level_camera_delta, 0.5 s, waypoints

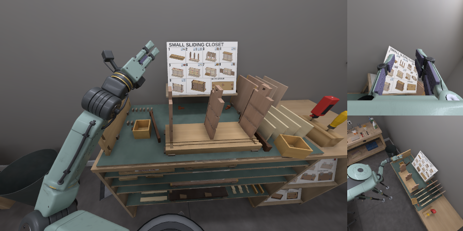R -95 75 473, 37 -35 86, 69 -52 -50, 51. Base. Camera 510, 0 60 80, 100 0 0

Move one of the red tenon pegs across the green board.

R500500500 B484478500
